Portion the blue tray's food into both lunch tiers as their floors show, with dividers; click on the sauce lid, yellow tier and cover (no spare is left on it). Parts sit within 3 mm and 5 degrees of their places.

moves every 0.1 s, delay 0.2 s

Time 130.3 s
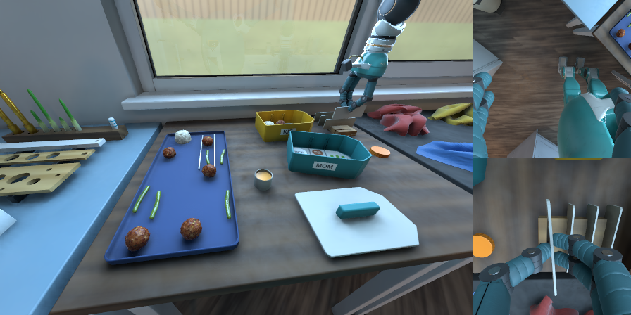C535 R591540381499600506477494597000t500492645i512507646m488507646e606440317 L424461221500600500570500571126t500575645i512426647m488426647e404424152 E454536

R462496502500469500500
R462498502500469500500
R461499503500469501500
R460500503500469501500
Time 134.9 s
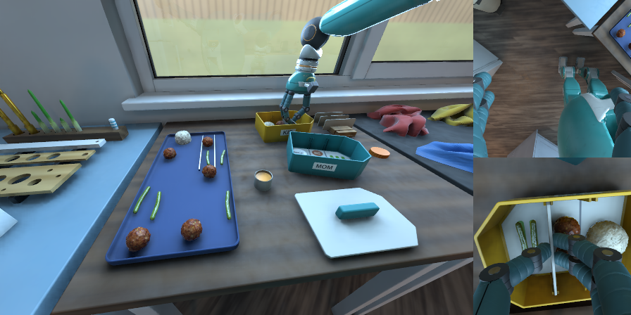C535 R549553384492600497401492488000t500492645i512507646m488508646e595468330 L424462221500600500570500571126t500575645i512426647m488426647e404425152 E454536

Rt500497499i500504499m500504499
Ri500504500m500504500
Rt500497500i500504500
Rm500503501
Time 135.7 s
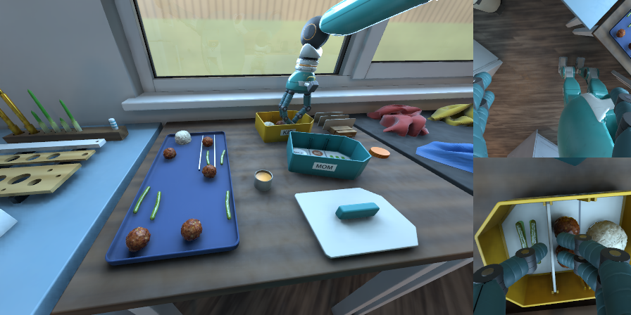C535 R549552384492600497401492488011t500486645i512513646m488513647e595467330 L424462221500600500570500571126t500575645i512426647m488426647e404425152 E454536

R506483501500505500500t500499500i500502500m500501500
R516487502500516500500m500501500
R528491503500528500500t500499500i500501500
R539495504500537500500t500499500
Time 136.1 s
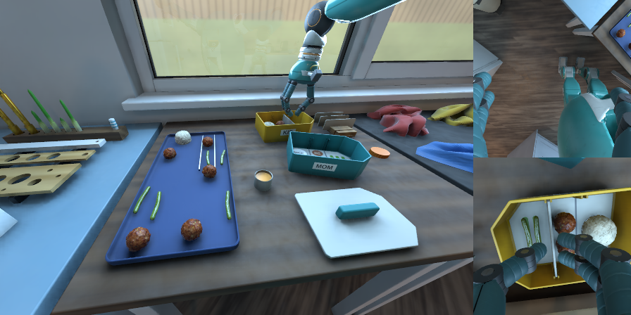C535 R550545384492600498401492494012t500485645i512514646m488514647e597464329 L424462221500600500570500571126t500575645i512426647m488426647e404425152 E454536

R546496506500543499500
R550497506500546499500
R550497506500547499500
R550497506500548499500
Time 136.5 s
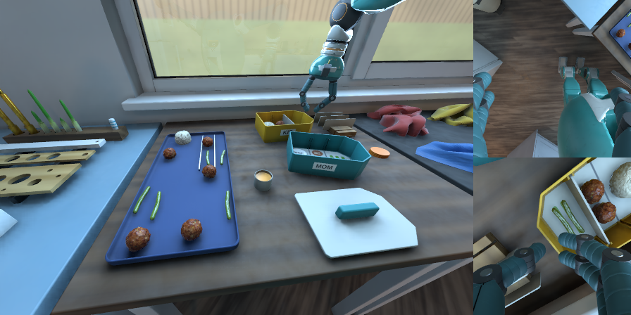C535 R567543386493600503413492548014t500484645i512515646m488515647e602455324 L424462221500600500570500571126t500575645i512426647m488426647e404425152 E454536

R546497506499544499500
R540497506499538499500
R531498504500529499500
R521498503500520499500
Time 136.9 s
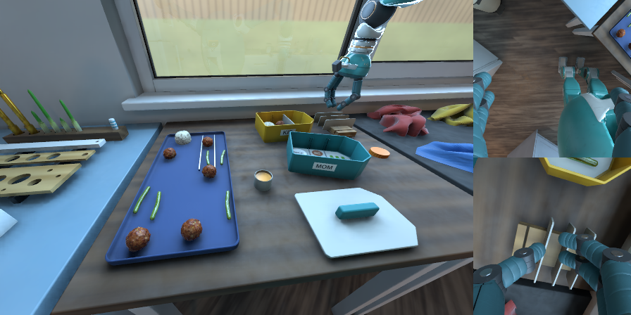C535 R588541389497600506463494593014t500484645i512515646m488515647e606449321 L424462221500600500570500571126t500575645i512426647m488426647e404425152 E454536

R513499501500512499500
R505500500
hold
hold
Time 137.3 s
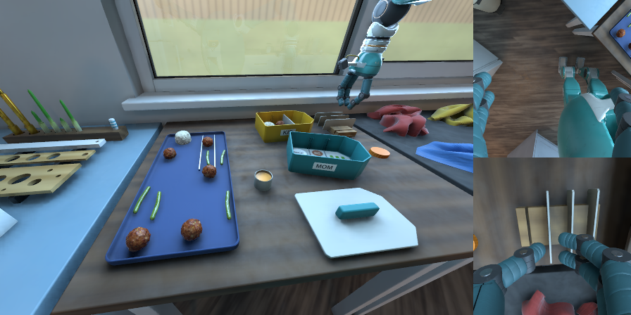C535 R597541390499600506488494599014t500484645i512515646m488515647e606448320 L424462221500600500570500571126t500575645i512426647m488426647e404425152 E454536

R496512500500500500500
R494523500
R494528499499500500500
R496525499
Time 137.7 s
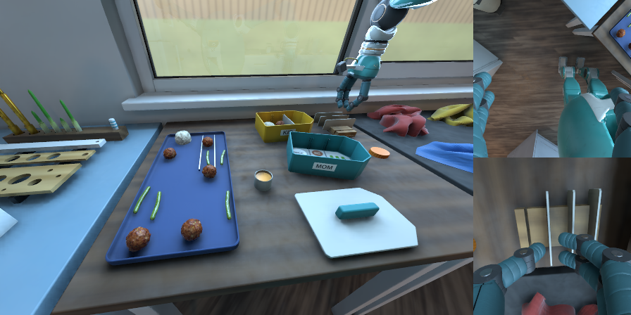C535 R596544390499600506489494599014t500484645i512515646m488515647e606449320 L424462221500600501570500571126t500575645i512426647m488426647e404425152 E454536

R498519500e497510505
R500512500
R499505500
hold
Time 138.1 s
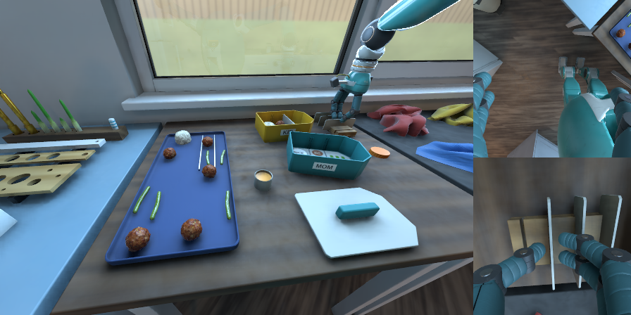C535 R595554389499600505489494599014t500484645i512515646m488515647e605456323 L424462221500600500570500571126t500575645i512426647m488426647e404425152 E454536

hold
Rt500504500i500496500m500495500
Rt500505500i500495500
Rt500505500m500495500
Rt500505500i500495500m500494500
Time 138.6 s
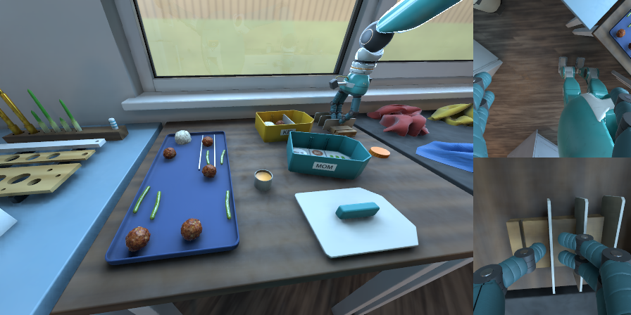C535 R594554389499600506489494599011t500485645i512514647m488513647e605457323 L424461221500600500570500571126t500575645i512426647m488426647e404425152 E454536

Rt500505500i500495500m500494500
Rt500505500i500495500
Rt500501500i500498500m500498500
Rt500507497i500496498m500494497
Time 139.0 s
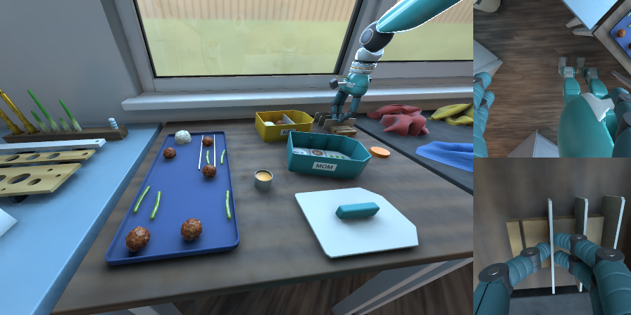C535 R594554389499600506489494599000t500491646i512508647m488507648e605457323 L424461221500600500570500571126t500575645i512426647m488426647e404424152 E454536

Rt500513493i500491495m500489494
Rt500518490i500487493m500486492
Rt500517491i500488494m500487493
R500498500m500486494
R500495500
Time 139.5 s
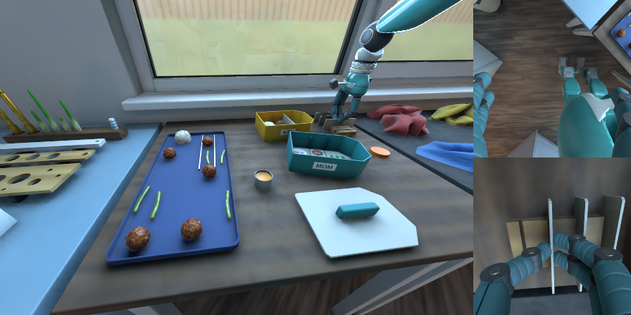C535 R594554389499600506488494599000t500492645i512507646m488506647e605457323 L424461221500600500570500571126t500575645i512426647m488426647e404425152 E454536

R500490500
R500487500
R500481500
R500478500
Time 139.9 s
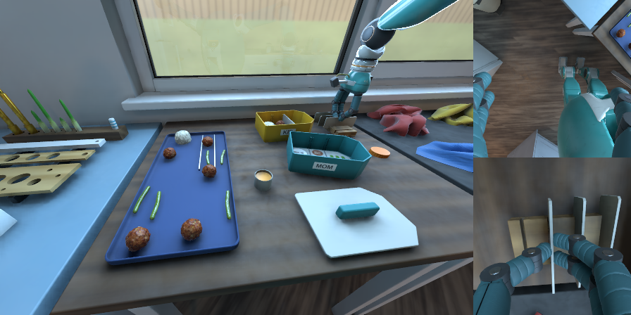C535 R594552389500600506489494599000t500492645i512507646m488506647e605455323 L424461221500600500570500571126t500575645i512426647m488426647e404424152 E454536

R500485500
R500495500
hold
R500500500
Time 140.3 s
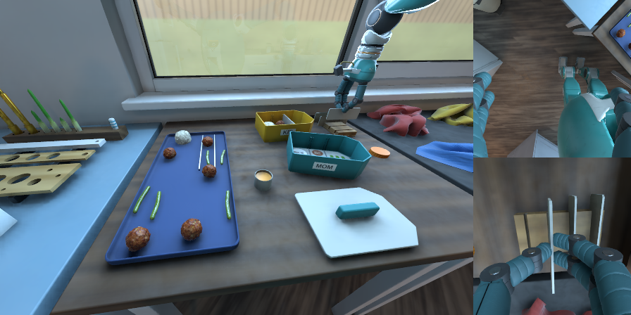C535 R595544389500600506488494599000t500492645i512507646m488506647e606450321 L424461221500600500570500571126t500575645i512426647m488426647e404424152 E454536

R499498499
R494492499500495500500
R486485498500489500500
R473483497500480500500
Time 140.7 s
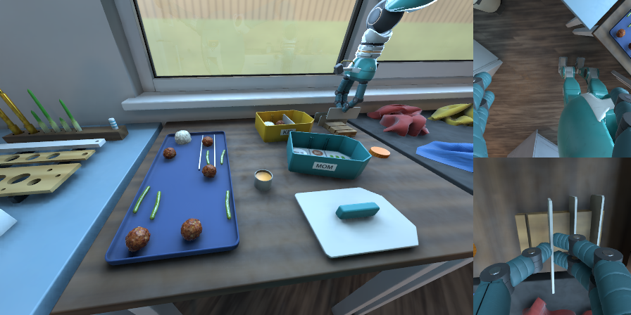C535 R594544389499600506488494599000t500492645i512507646m488506647e605450321 L424461221500600500570500571126t500575645i512426647m488426647e404425152 E454536

R462486495500473500500
R456491494500470500500
R453496494499469501500
R452499494499468501500
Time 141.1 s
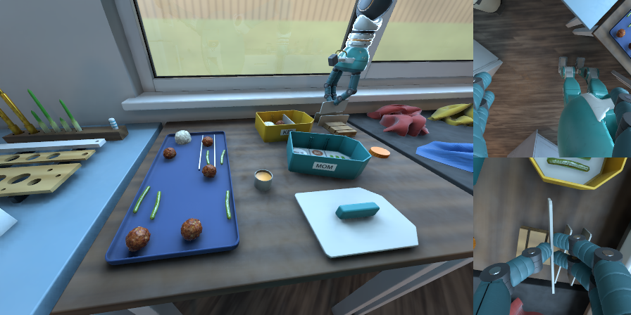C535 R581537388498600505457494590000t500492645i512507646m488506647e605447320 L424461221500600500570500571126t500575645i512426647m488426647e404424152 E454536

R452500494500468500500
R452500494500468500500
R452500494500468500500
R455500495500470500500
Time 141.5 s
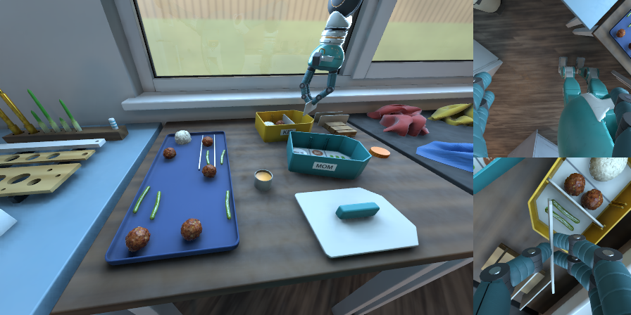C535 R560537385496600503420495560000t500492645i512507646m488506647e602452324 L424461221500600500570500571126t500575645i512426647m488426647e404424152 E454536

R457500495500472500500
R467503496500478500500
R478505497500484501500
R490503499500492501500
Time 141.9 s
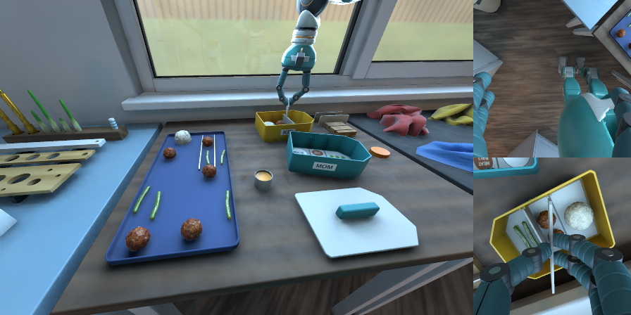C535 R541537383495600501402495520000t500492645i512507646m488506647e596461330 L424461221500600500570500571126t500575645i512426647m488426647e404424152 E454536

R497501500
hold
R500500500500500500500
R501500500
R500503499500499500500
